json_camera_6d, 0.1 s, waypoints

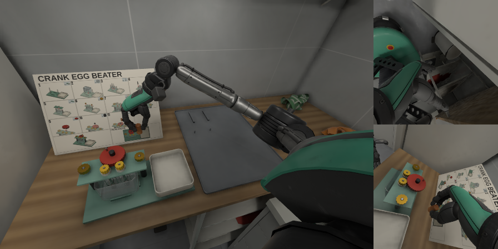R -159 7 499, -4 76 65, -100 1 -8, 10, tips 15 34 124, 24 59 125, 6 59 126, -10 43 56, -22 42 51. L -355 504 400, 56 -64 52, -1 -64 -77, 96, tips 15 12 123, 21 -106 124, 4 -106 125, -13 -107 122, -28 -104 102. Base. Head -34 36. Camera 1352, 5 -77 -64
{"right": {"position": [-0.159, 0.007, 0.499], "rotation": [0.068, 0.647, -0.759, -0.997, 0.015, -0.077], "gripper": 0.010, "thumb": [0.015, 0.034, 0.124], "index": [0.024, 0.059, 0.125], "middle": [0.006, 0.059, 0.126], "ring": [-0.010, 0.043, 0.056], "little": [-0.022, 0.042, 0.051]}, "left": {"position": [-0.355, 0.504, 0.400], "rotation": [-0.829, -0.422, 0.365, -0.015, -0.638, -0.770], "gripper": 0.096, "thumb": [0.015, 0.012, 0.123], "index": [0.021, -0.106, 0.124], "middle": [0.004, -0.106, 0.125], "ring": [-0.013, -0.107, 0.122], "little": [-0.028, -0.104, 0.102]}, "base": [0.000, 0.000, 0.000], "head": [-0.592, 0.630]}

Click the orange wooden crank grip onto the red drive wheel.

{"right": {"position": [-0.246, 0.034, 0.427], "rotation": [0.236, 0.636, -0.734, -0.971, 0.123, -0.206], "gripper": 0.000, "thumb": [0.015, 0.047, 0.120], "index": [0.023, 0.053, 0.123], "middle": [0.006, 0.052, 0.122], "ring": [-0.011, 0.042, 0.056], "little": [-0.022, 0.042, 0.051]}, "left": {"position": [-0.355, 0.504, 0.400], "rotation": [-0.825, -0.430, 0.366, -0.016, -0.629, -0.777], "gripper": 0.096, "thumb": [0.015, 0.012, 0.123], "index": [0.021, -0.106, 0.124], "middle": [0.004, -0.106, 0.125], "ring": [-0.013, -0.107, 0.122], "little": [-0.028, -0.104, 0.102]}, "base": [0.000, 0.000, 0.000], "head": [-0.589, 0.623]}
